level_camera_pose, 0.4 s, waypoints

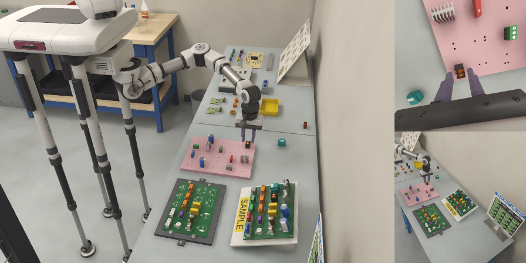R 187 911 1205, -1 100 0, -97 -1 25, 30. Base. Camera 952, -2 58 81, 100 4 0
R547728551499600500403499525030 B500500500

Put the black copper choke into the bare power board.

R547733551499600500403499524030
